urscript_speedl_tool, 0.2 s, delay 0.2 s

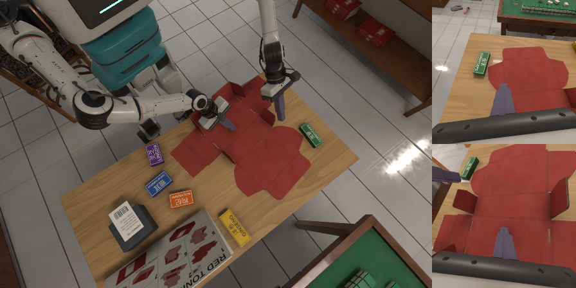R 64 812 363, 53 85 -2, -65 39 -66, 0. L 258 735 371, 30 83 -46, -70 -14 -70, 0. Base. Camera 1600, -1 94 33, 100 1 0

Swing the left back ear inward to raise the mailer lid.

speedl(in_tool([0.000, 0.000, 0.000, 0.00, 0.00, 0.00]), a=5) # right
rq_move(255) # right
speedl(in_tool([-0.050, -0.012, 0.064, 0.00, 0.00, 0.00]), a=5) # left
rq_move(255) # left
set_base([0.000, 0.000, 0.00])
